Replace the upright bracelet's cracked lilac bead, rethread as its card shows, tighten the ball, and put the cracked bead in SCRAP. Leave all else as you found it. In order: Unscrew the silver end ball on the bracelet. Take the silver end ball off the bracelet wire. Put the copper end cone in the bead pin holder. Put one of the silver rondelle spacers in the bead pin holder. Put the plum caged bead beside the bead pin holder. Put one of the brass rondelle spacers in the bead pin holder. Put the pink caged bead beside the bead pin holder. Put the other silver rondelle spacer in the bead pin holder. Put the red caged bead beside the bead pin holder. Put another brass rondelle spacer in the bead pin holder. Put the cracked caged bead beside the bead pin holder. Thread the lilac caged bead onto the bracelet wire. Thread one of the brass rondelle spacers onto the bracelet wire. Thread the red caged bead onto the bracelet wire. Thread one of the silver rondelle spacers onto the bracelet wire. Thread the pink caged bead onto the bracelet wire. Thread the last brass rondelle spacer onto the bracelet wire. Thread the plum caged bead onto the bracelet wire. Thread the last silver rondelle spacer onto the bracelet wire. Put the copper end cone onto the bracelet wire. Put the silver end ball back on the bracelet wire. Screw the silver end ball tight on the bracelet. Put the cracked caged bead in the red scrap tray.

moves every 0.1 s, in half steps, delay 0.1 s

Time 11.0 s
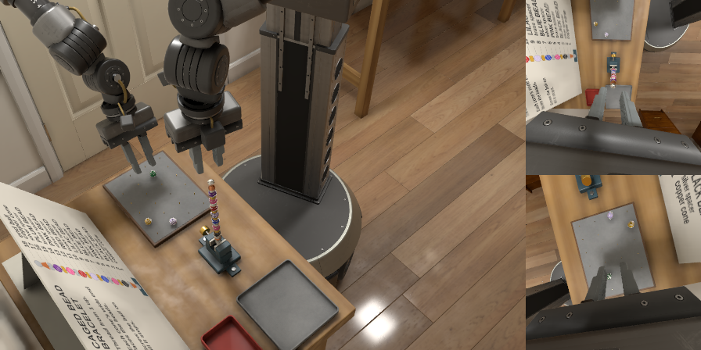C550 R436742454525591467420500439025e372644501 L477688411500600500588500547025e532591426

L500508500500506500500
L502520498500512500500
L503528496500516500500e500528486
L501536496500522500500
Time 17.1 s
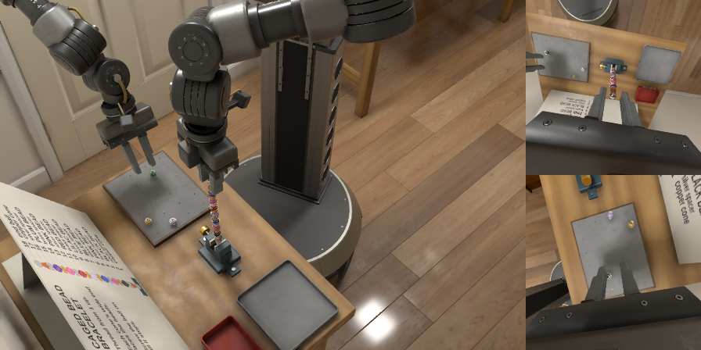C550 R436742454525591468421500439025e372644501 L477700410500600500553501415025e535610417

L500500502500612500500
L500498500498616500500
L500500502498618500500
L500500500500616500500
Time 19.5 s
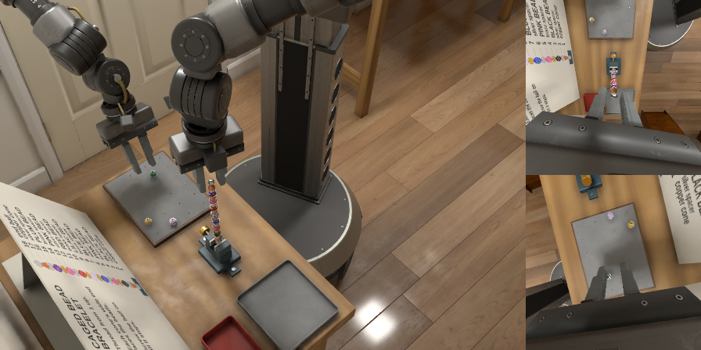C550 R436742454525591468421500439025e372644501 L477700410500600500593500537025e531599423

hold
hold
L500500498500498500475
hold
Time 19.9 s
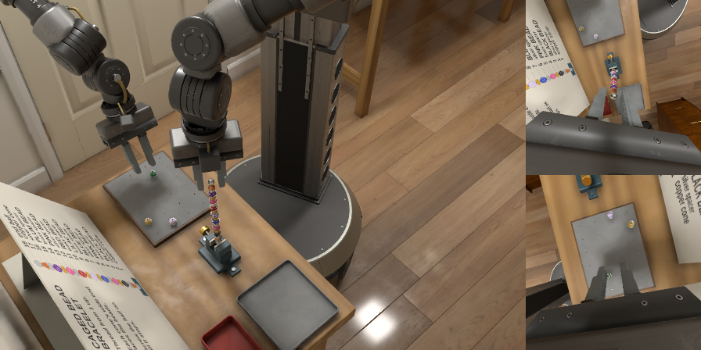C550 R436742454525591467421500439025e372644501 L477701410500600500598500520025e530598423

hold
hold
hold
hold
L500498502500480500500
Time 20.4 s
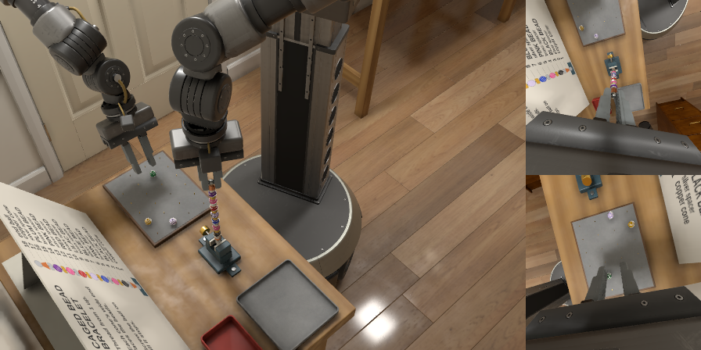C550 R436742454525591468421500439025e372644501 L477701410500600500598500521010e530598423

L500498502500446500500
L500498502500414500500
L498498502500394502500
L498498502500384502500
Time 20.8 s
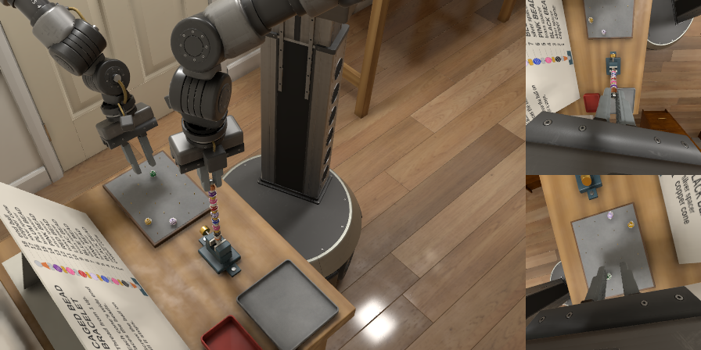C550 R436742454525591468421500439025e372644501 L477701410500600500586500551010e531600422

L498498500500382500500
L498498500500382500500
L496498499500382502500
L496498499500384502500e507518491
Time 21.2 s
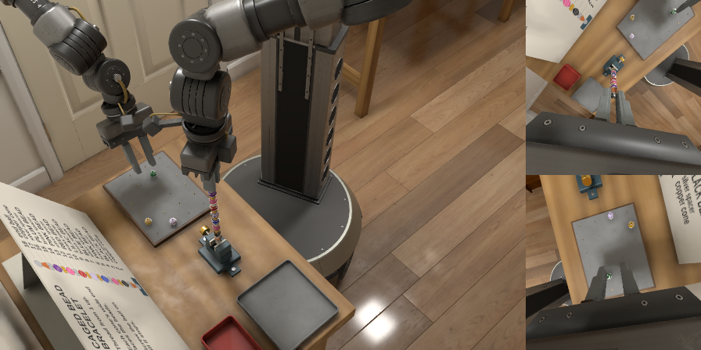C550 R436742454525591467421500439025e372644501 L477701410500600500520500598010e533606419

L496498497500382502500
L496498497500382500500
L496498497500382500500e501512496
L497498495500384502500e502504498
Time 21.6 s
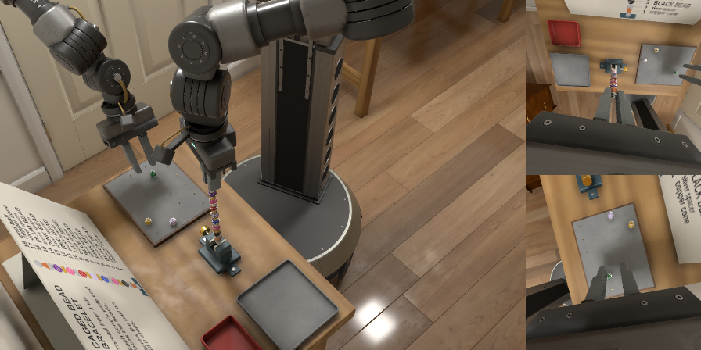C550 R436742454525591467421500439025e372644501 L477701410500600500441500581010e534610417

L499498496500384502500e502496500
L499498496500382500500
L499498496500382500500e502496500
L499498494500382500500
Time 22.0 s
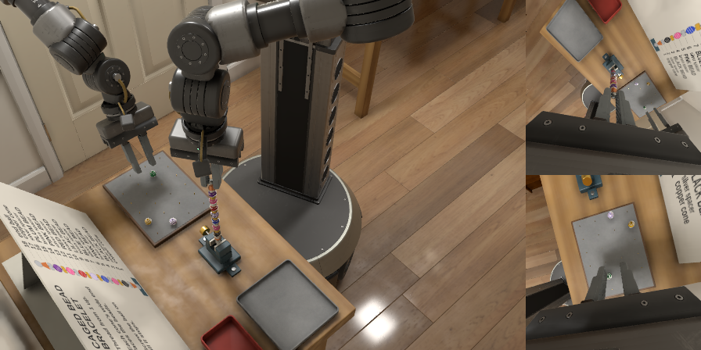C550 R436742454525591467421500439025e372644501 L477701411500600500401500512010e534611417

L501498494498384500500e500494502
L501498494498382500500e502496500
L501498496500384500500e502492502
L503498496500382500500e500500500
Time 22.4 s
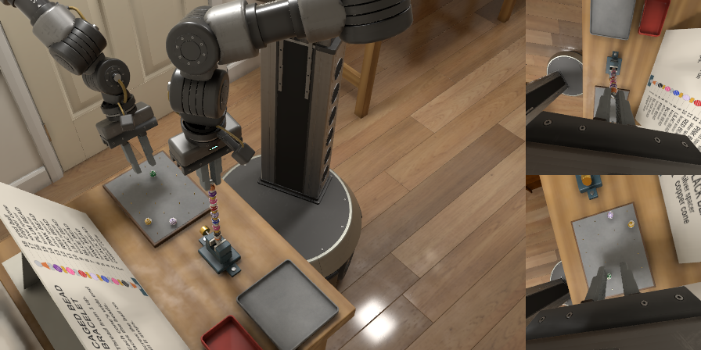C550 R436742454525591467421500439025e372644501 L477701411500600500418500443010e534611417

L503498496500382500500e498496502
L503498496500382500500
L503500496500382500500e502498500
L502498498500386500500
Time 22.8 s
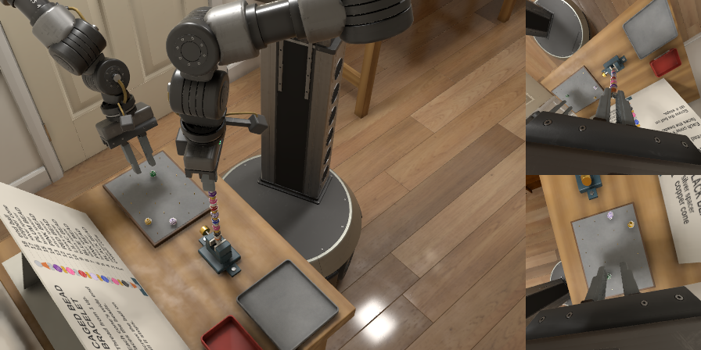C550 R436742454525591467421500439025e372644501 L476701410500600501497501400010e534611416

L502500498500398500500e502502498
L502500498500426500500
L502500500500462500500
L502500500500488500500
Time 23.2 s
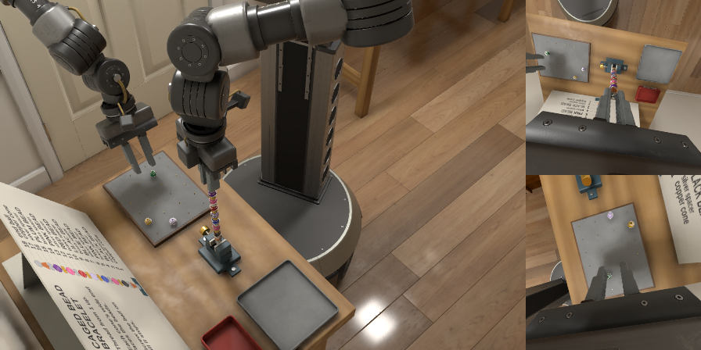C550 R436742454525591467421500439025e372644501 L477701410500600500563501422010e535612416

hold
hold
L502500500500500500514
hold
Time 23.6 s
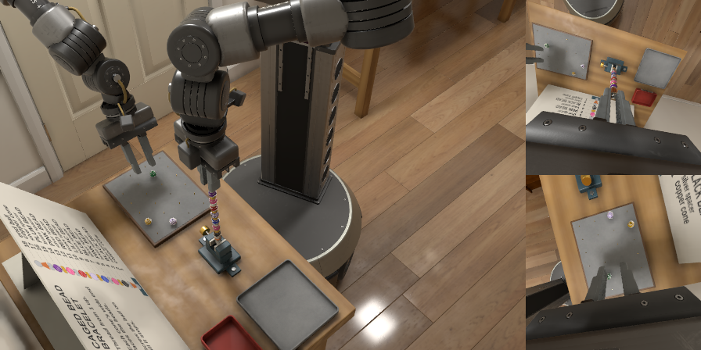C550 R436742454525591467421500439025e372644501 L477701410499600500567501426010e535612416

hold
hold
L500498500500508500500
L500498500500538500500
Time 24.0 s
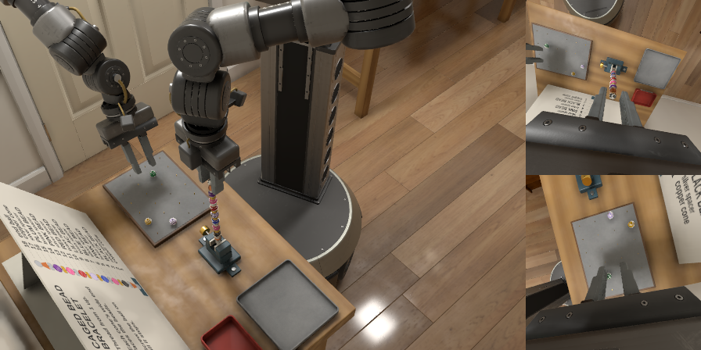C550 R436742454525591468421500439025e372644501 L477701410500600501567501426024e535612416

L500500500498572500500
L500500500498598500500
L500498502500610500500e492474511
L500498500500616500500
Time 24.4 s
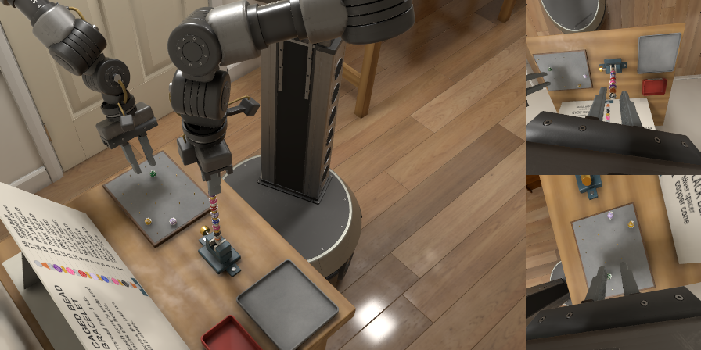C550 R436742454525591468421500439025e372644501 L477701410500600500529500404024e535610417

L500500500500616500500
L500500500498618500500
L502500500500616500500e492472515
L500498500500616502500
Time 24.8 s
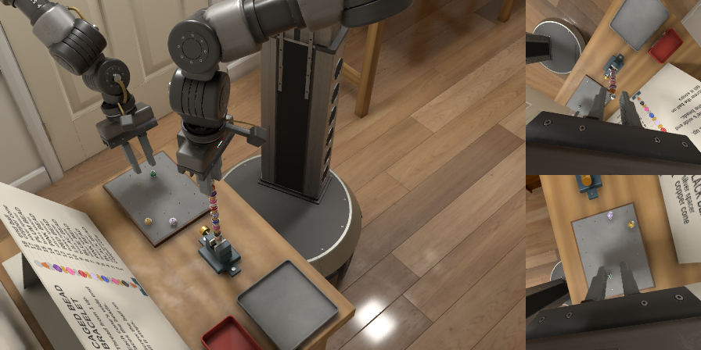C550 R436742454525591467421500439025e372644501 L477701410500600500458500409024e533605419

L500498502500616502500
L500500502498616502500e497488506
L500500500498616500500e500498500
L500500498500616500500
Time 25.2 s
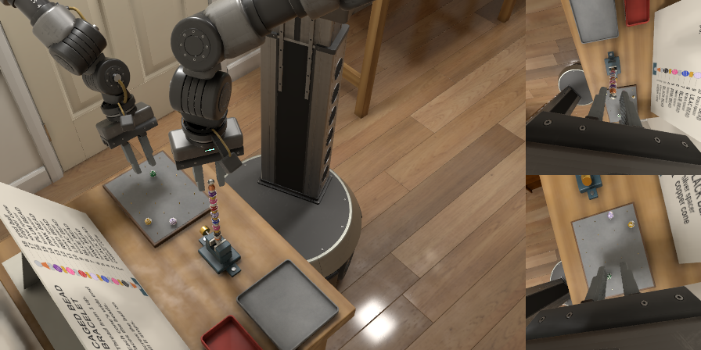C550 R436742454525591467421500439025e372644501 L477700410500600500402500480024e532601422

L500500498500616500500e502502498
L500500500500616500500
L502500502500616500500e504500499
L500498500500618502500
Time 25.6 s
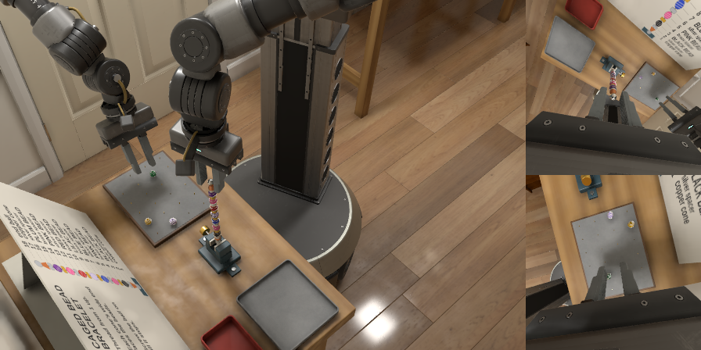C550 R436742454525591468421500439025e372644501 L477701410500600501419500558024e531601422

L500500500500616502500e502502498
L500500500498614502500e500504498
L502500500498616500500e500504498
L500498500500618500500e502502498
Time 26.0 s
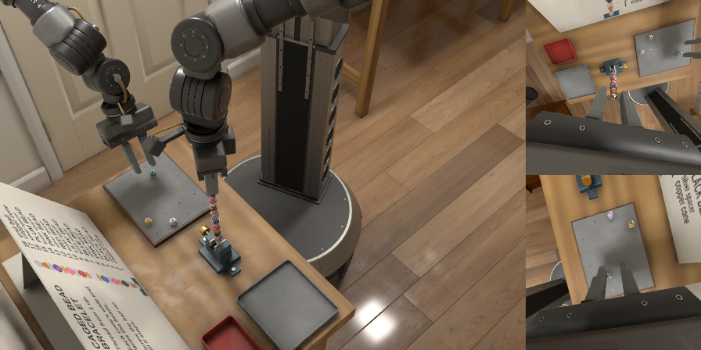C550 R436742454525591467421500439025e372644501 L477701410499600500488500599024e531601422

L500500500500616500500
L500500500500616500500e500500500
L500498500500616500500e500504498
L500500502500608500500
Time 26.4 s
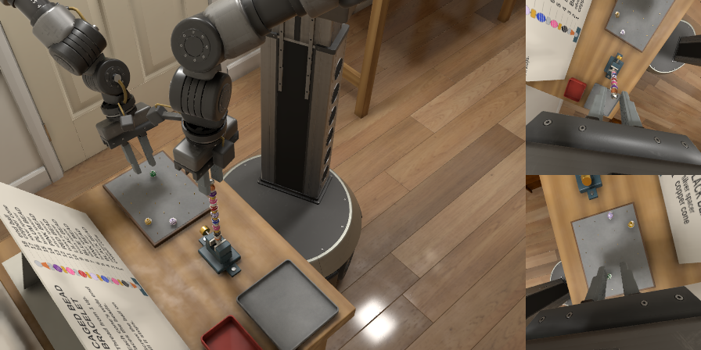C550 R436742454525591467421500439025e372644501 L477700410500600500566500576024e531600422

L502500500500592502500e497494504
L500500500500558500500
L500500500500524500500
hold
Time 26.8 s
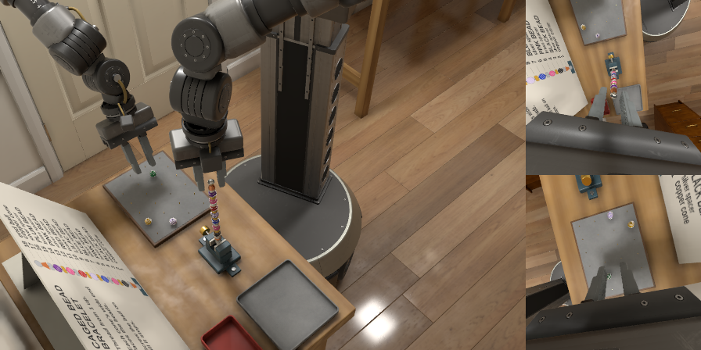C550 R436742454525591468421500439025e372644501 L477700410500600501598500522024e531600422

L500500500500500500475
hold
hold
hold
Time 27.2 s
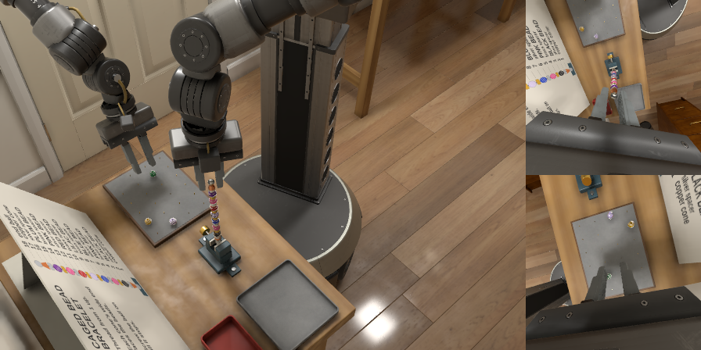C550 R436742454525591468421500439025e372644501 L477700410500600501598500520013e531600422

L500500500500492500500
L500500500500462500500
L500500500500428500500
L500500500500402500500
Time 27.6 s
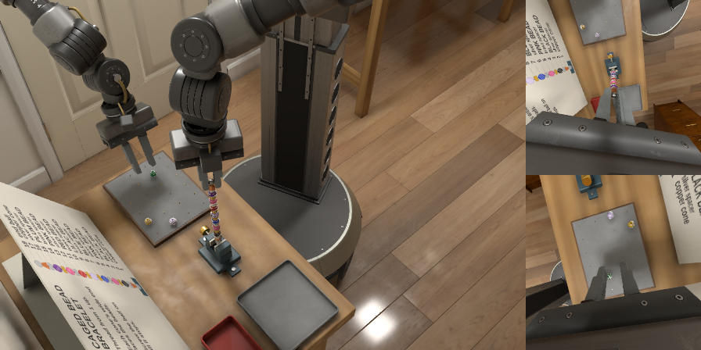C550 R436742454525591467421500439025e372644501 L477700410500600501595500530010e531600422

L498500500500388500500
L498500500500384500500
L498500500500382500500
L498500500500382500500
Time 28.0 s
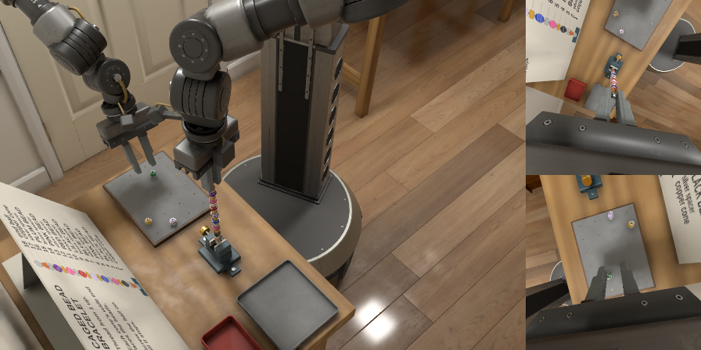C550 R436742454525591467421500439025e372644501 L477700410500600500550500587010e533605419

L498500500500384500500
L498500498500384500500
L498500498502384502500e505510495
L498500498500384502500e502502498
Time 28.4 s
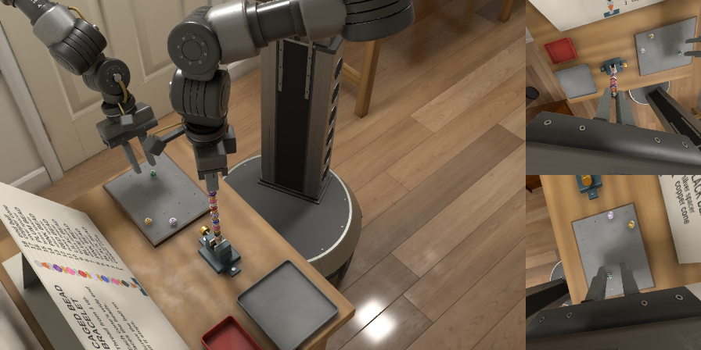C550 R436742454525591467421500439025e372644501 L477700410500600500469500595010e534611417

L498500498500384500500e500494502
L499500496500382500500
L499500496500384500500e500500500
L499500496500384500500e502498500
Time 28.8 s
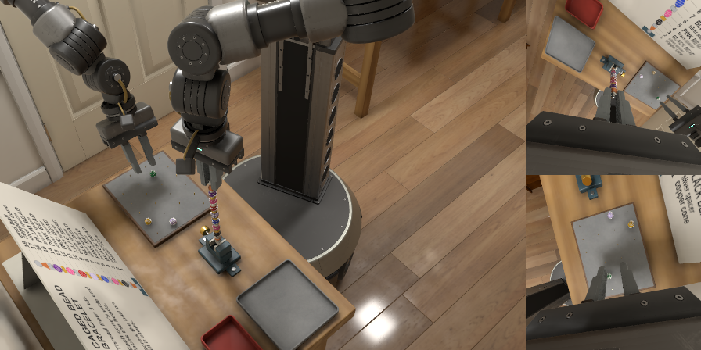C550 R436742454525591467421500439025e372644501 L477700410500600500409500541010e535611416

L499500496500384500500e500494502
L501500496500384500500e502498500
L501500496500384500500e502498500
L501500496500384500500e504500499
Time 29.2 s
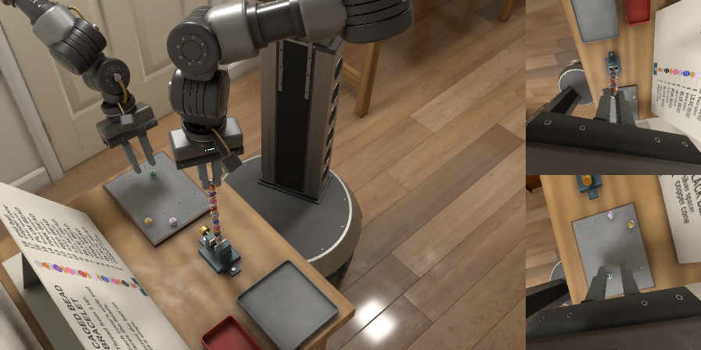C550 R436742454525591467421500439025e372644501 L477700410500600501408500461010e534611417

L501500496500384500500e500498500
L501500496500384500500e500500500
L501500496500384500500e500500500
L502500498500382500500e500500500
